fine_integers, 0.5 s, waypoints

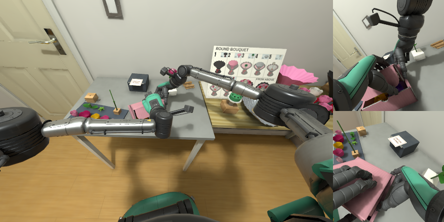R 586 -95 60, -36 34 -87, 90 38 -23, 68, tips 17 -12 123, 16 99 126, 7 43 74, -10 40 66, -21 39 60. L 521 -73 102, 52 -9 -85, -85 -21 -49, 72, tips 15 -1 126, 21 -86 127, 4 -89 125, -12 -88 122, -28 -90 109. Base. Camera 146 -19 489, 64 -18 -75, -23 -97 3
58583,-9493,6018,-15112,-21493,-930,6792,1731,-1155,12279,1551,9926,12552,664,4348,7403,-959,4003,6570,-2145,3905,5964,52132,-7263,10193,-21439,17786,-6801,7164,1458,-102,12621,2107,-8611,12656,433,-8920,12549,-1212,-8826,12202,-2761,-8977,10883,0,0,0

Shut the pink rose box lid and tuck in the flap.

58385,-9495,5219,-15096,-21600,-1013,5326,1017,-378,12376,1586,8801,12824,665,4350,7414,-964,4016,6544,-2112,3913,5918,52522,-7128,10131,-21390,17771,-6818,5664,1499,-995,12659,2110,-8504,12602,450,-8909,12548,-1216,-8805,12202,-2762,-9014,10878,4,-1,2
